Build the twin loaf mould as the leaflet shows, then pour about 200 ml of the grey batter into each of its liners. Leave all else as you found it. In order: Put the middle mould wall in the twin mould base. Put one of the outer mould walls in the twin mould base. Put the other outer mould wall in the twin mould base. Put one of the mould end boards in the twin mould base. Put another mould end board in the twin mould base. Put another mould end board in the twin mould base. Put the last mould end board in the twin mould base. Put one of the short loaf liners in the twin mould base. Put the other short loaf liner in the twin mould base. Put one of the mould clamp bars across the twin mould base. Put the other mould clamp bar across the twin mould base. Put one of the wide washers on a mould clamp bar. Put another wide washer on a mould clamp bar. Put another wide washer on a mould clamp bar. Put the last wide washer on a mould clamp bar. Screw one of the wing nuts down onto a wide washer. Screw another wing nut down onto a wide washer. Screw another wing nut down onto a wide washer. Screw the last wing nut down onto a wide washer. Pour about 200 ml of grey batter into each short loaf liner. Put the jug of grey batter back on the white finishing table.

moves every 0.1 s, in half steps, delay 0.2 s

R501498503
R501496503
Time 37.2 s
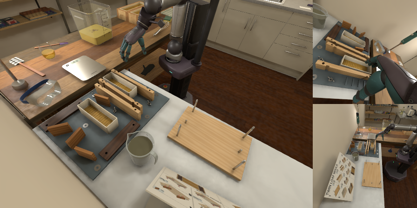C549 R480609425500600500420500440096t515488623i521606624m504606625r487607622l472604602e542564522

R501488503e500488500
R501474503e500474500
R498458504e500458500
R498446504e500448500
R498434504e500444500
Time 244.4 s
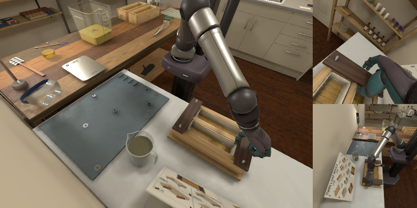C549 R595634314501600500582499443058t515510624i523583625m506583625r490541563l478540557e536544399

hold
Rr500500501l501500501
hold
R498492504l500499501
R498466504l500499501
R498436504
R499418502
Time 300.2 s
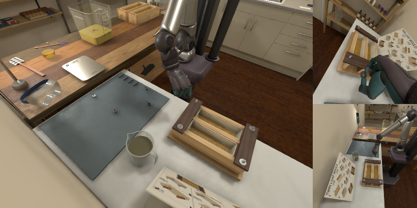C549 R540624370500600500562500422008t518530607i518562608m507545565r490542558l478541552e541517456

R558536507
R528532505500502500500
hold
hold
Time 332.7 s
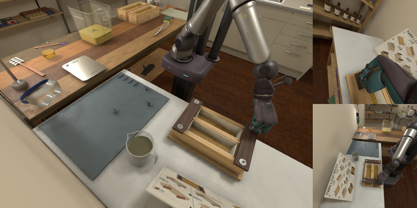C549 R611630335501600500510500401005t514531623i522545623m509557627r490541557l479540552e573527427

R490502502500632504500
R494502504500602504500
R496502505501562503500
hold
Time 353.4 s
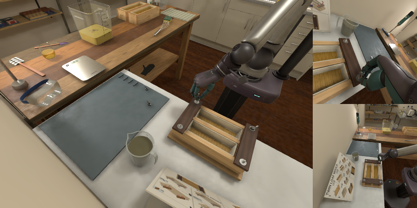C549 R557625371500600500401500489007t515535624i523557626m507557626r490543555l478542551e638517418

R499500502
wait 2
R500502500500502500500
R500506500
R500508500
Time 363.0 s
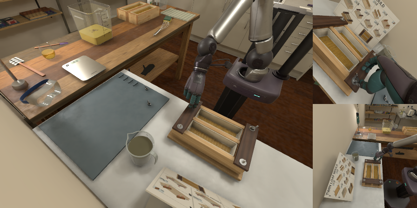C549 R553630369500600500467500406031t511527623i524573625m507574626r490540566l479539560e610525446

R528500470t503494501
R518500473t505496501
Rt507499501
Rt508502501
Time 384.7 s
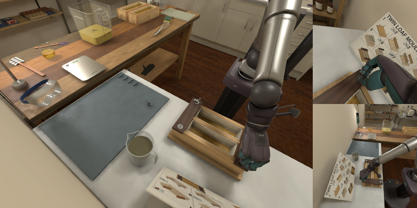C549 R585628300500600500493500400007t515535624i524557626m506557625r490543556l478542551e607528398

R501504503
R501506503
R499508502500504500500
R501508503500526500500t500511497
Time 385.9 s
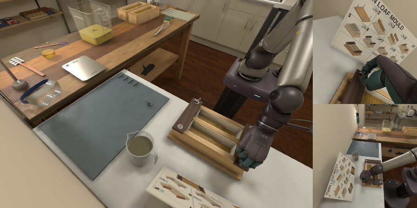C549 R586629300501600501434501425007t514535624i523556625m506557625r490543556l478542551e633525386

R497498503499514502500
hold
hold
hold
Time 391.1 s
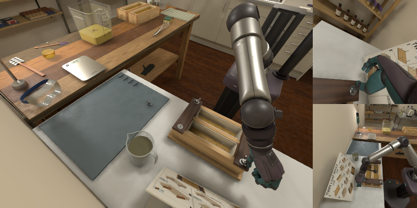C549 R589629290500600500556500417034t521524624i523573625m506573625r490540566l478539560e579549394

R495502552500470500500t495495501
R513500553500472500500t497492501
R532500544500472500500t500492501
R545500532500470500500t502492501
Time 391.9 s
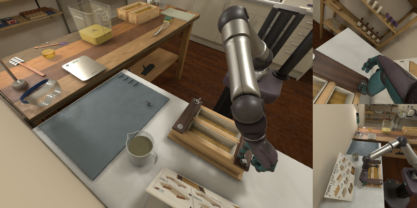C549 R592630300500600500581500441043t511515624i523573625m506573625r490540566l478539560e574553398

R510500461500480500500t504507500
R494500458t502509499
R473500465t497510499
R459500474t493509499
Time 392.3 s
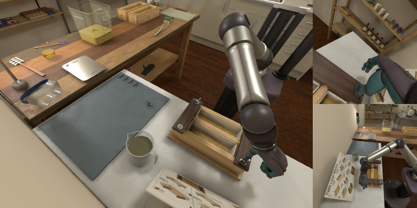C549 R595630295500600500587500451043t523515625i523573625m506573625r490540566l478539560e574558391

R453500493t491505499
R452500510t489502499
R460502529t490498500
R470502542t493495501
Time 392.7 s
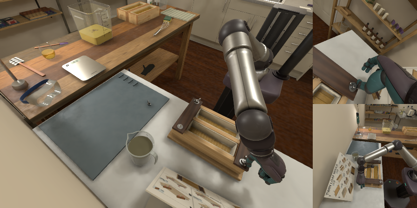C549 R590630292500600500587500452031t517527623i523573625m506573625r490540566l478539560e574560389

R489500547t497493501
R507500546t500492501e490486539
R527498535t502493501
R536500524t504494501
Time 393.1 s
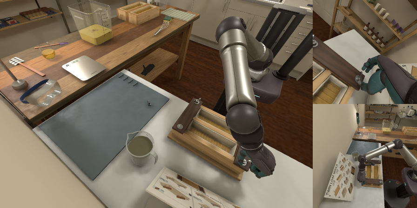C549 R587630298500600500587500452034t509524624i523573625m506573625r490540566l478539560e573559393

R531500513t506496501
Rt507499501
Rt507502500
Rt506504500
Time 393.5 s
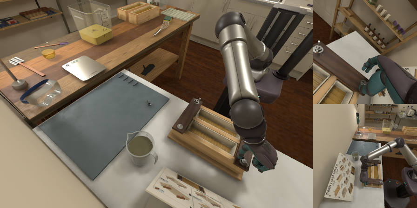C549 R591630301500600500587500452043t512515625i523573625m506573625r490540566l478539560e572557397

Rt505506500
Rt503506499
Rt502507499
hold
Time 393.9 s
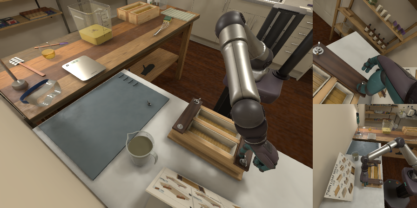C549 R592630301500600500587500451042t516516625i523573625m506573625r490540566l478539560e572557397

Rt499502500i500496500m500495500
R496498500t498500500
R489498500i500496500m500495500
R485500500i500496500m500495500
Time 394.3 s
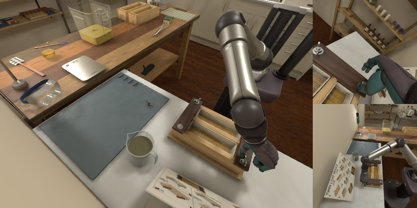C549 R592630301500600500587500451037t517518625i523570625m506570625r490540566l478539560e572557397

R483500499i500496500m500495500
R482502501i500496500m500495500
R482500501i500496500m500495500
R482502501i500496500m500495500
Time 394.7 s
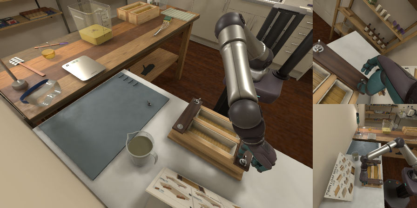C549 R589630301500600500587500451031t515518624i523565625m506564625r490540566l478539560e572558396

R483500499i500496500m500495500
Ri500495500m500495500
R495500502500510500500i500495500m500495500
R499500502500544500500i500495500m500499500
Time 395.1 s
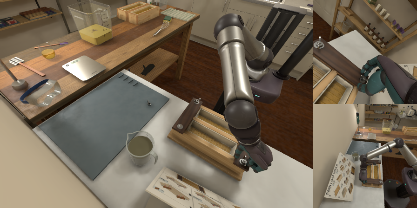C549 R587631301500600500587500451026t515518624i523560625m506558626r490540566l478539560e571559396

R500500500500584500500i500495500
R501500498500614500500i500495500m500500499
R501500498500630500500i500495500
R501500498500634500500t500508499i500499499m500496498
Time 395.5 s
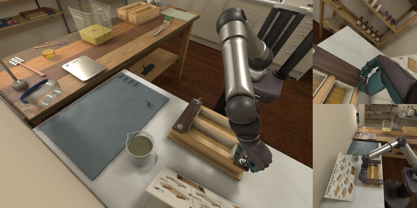C549 R587631300500600500567500425022t515518624i524554626m507558626r490540566l478539560e575551401

R498502499499634502500t500513498i499499498m499494498r500500498l501501498
R496500500497622501500t501517497i499497498m499492497r500500497
R493498501497610501500r500500497l501501497e667426448
R490498502496600500500t502512497i499497499m500491497r500500497e654452447
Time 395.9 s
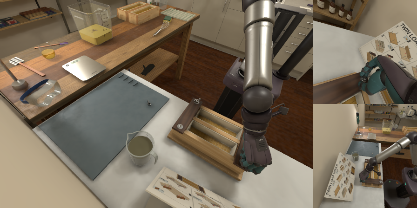C549 R587631299500600502503502400013t514526624i523550624m506557625r490540564l479540558e597532399

R492498503497594501500t501508498i500497499r500500497l500500498e644470445
R494498504497592501500t501508498i500497499m499490497r500500497l500500498e632484444
R494498504499596502500r500500497l500500498
R494498504499606502500t501509498i499498500m498489497l500501498
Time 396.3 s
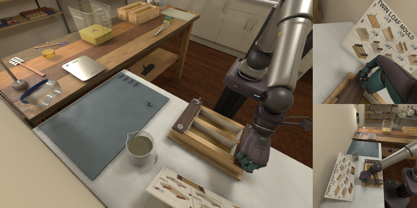C549 R586631298501600500453501412007t515530623i523547623m507557625r490540561l479540555e619526391

R493498506501618503500t502510498m499488496r500501497l500501498e608522428
R493498506501628503500i499498500l500501498
R492500508501634503500i500497499m499487495l500501498
R494500508501636503500t502511497r499501499
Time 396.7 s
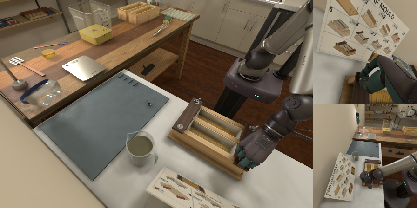C549 R585630298501600500416501445006t514530623i522546623m507557626r490541558l478541553e633527384

R497500507501630503500t503512497i500498500
R500500506502598501500
Rt506513497i499500500r500501499
hold
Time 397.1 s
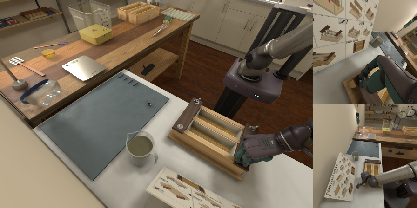C549 R584630299500600499401500512006t512528624i523545624m508555627r490542556l478542551e642534371

Rt509514497i500501500m498486493
hold
hold
R504502502501478498500t507511498m497489495
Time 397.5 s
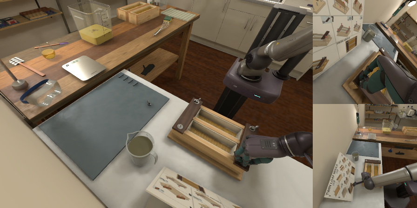C549 R584630299500600500404500529006t511528624i522543623m509556627r490543556l478542551e643538366

R506502502500454500500t502504499i500501500m498496498
R506502502500436500500t500499500m500501500
R507502503500430500500t500496500i500504501m501504500
R506502502500446500500t500494500i501508503m501506500
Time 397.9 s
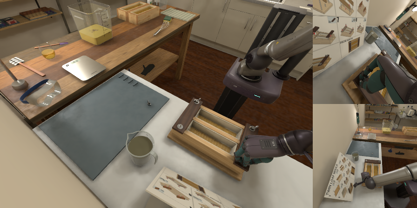C549 R584630299500600500401500512007t512528624i522543623m508556627r490543556l478542551e643535370

Rt501491500i501523502m501516498r500500503l501498502
Rt502497500i501523499m500515498r500499504l501498503
Rt503503500m497512498r500498507l500498506
R501498503i501509500m497500500r500499504l500499505
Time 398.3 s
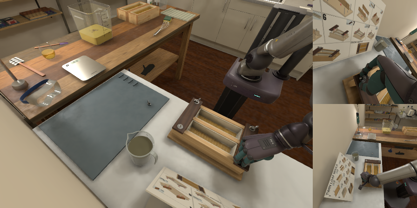C549 R585631299500600500401500489031t512520624i523561625m509570625r490542558l479540553e642532374

R500498504500498500500i501502502m498496501r500500503
Rt501502500m500495501r500500502l501500502
Rr500500502
R499498502i500499500r500500502l500500502
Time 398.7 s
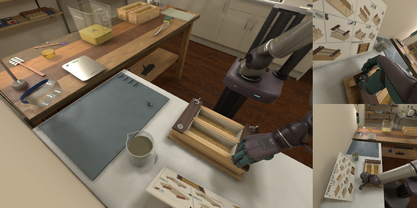C549 R585631299500600500401500488030t514525624i524570625m506570625r490541563l478539558e642532374

Rl500500501
Rr500499501
Rr500499501
R498484506
R494456510
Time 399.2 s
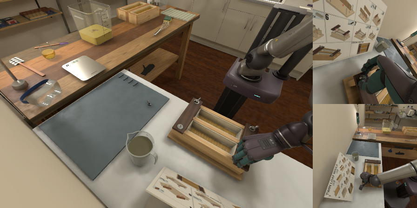C549 R585631299500600500401500488028t515525624i524569626m507568625r490540566l478539560e642532374

R476434527500496500500
R449434555500490500500
R422452582500484500500
R405472599500480500500
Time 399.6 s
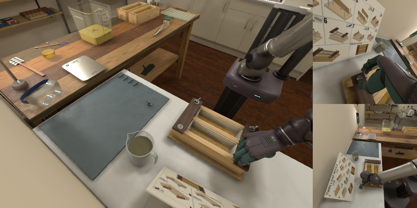C549 R583624300500600500401500487028t515525624i524569626m507568625r490540566l479539560e641528380

R396486608500478500500
R393494611500476500500
R392496613500476500500
R392498613500476500500
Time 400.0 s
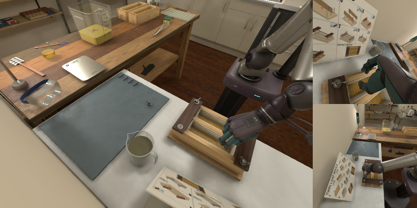C549 R569620315500600500403500476028t515525624i524569626m507568625r490540566l479539560e635523391

R392498613500476500500
R390498612500476500500
R390498612499476502500
R389498614499476502500
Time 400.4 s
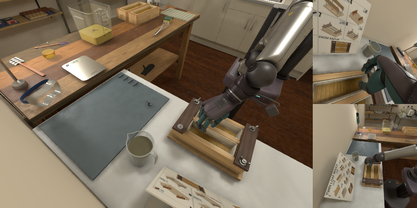C549 R552620332500600500407501464028t515525624i524569626m507568625r490540566l479539560e628521399

R391498615499476502500
R389496614499478502500
R389498614500478500500
R389498616499476502500
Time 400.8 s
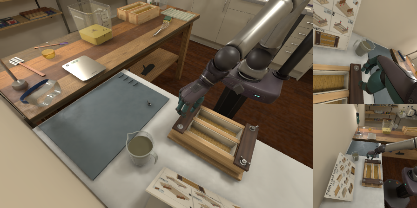C549 R535620349500600500412500452028t515525624i524569626m507568625r490540566l479539560e618521408

R391502617500476500500
R391506615499476502500
R398522609499478502500
R410548597499480502500e409550579
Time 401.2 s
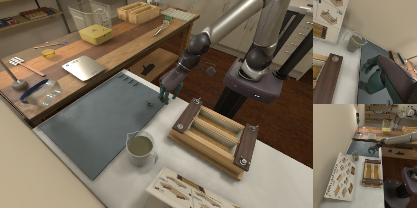C549 R518620366501600500419501442028t515525624i524569626m507568625r490540566l479539560e605524420

R428574578499484502500
R450596557500488500500
R468604536
R485600520500496500500
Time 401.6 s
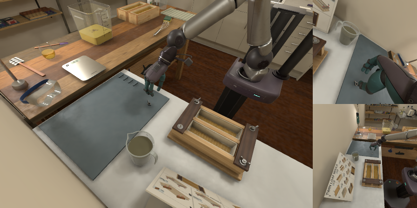C549 R505626379500600500425500434028t515525624i524569626m507568625r490540566l479539560e594530428

R494578510
R500548504
hold
hold
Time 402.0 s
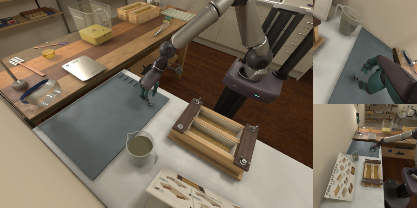C549 R500643384501600500427501432028t515525624i524569626m507568625r490540566l479539560e583539434

hold
hold
hold
hold
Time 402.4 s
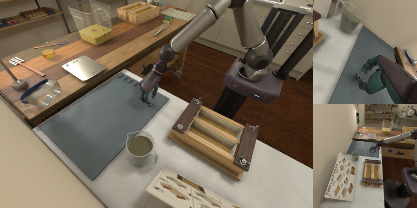C549 R501645384500600500427500432028t515525624i524569626m507568625r490540566l479539560e582540434

hold
R504498500
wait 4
R499506502499502502500
R497516501499506502500
R497526501
R500532500
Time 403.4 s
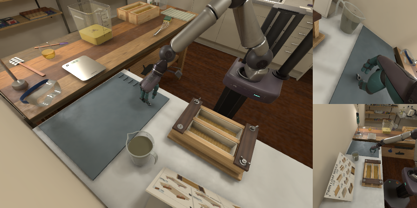C549 R501645384500600500427500432028t515525624i524569626m507568625r490540566l479539560e582540434

R502534501
R502534501
R502524501
R502512501
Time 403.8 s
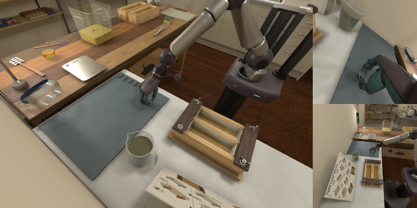C549 R500650384500600500425500434028t515525624i524569626m507568625r490540566l479539560e580543434

hold
hold
hold
Rt500504500i500494500m500495500
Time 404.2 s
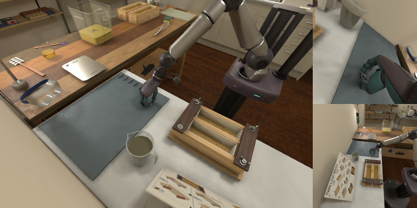C549 R500653384500600500425500434028t515525624i524569626m507568625r490540566l479539560e579543434

hold
Rt500504500i500494500m500495500
Rt500503501i500494500m500495500
Rt500503501i500494500m500495500
Rt500504500i500493500m500495500
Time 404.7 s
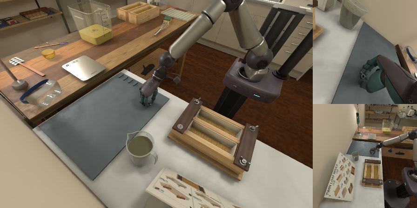C549 R500653384500600500425500434017t515530624i524562626m507562625r490540566l479539560e579543434

Rt500506500i500493500m500495500
Rt500507500i500493500m500494500
Rt500503499i500497499m500499499
Rt501509497i499495498m499497498r500500499l500500499
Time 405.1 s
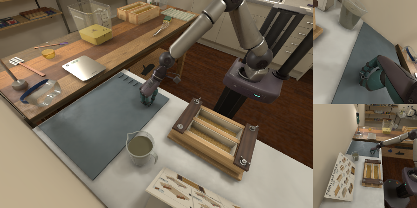C549 R500652384500600500425500434009t515532625i524556627m507557626r490540566l479539560e579543434

Rt501514495i498493497m499495497r500500497l501500497
Rt502518494i498495497m499493497
R502498501i499498498r500500497l501501497
R502494501t502516495i499497498m500492497r500500497l501501497
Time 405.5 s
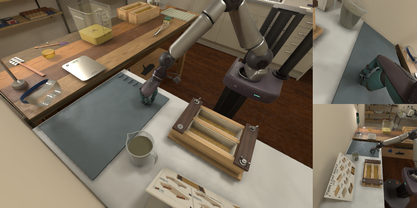C549 R500653384500600500425500434006t514533625i523551626m506557625r490540564l479539557e579543434

R502486501t502513496i500498498m500493497r500500497
R502478501r500500497l500500498
R502470501t502514496r500501497l500500498
R502468501l500500498
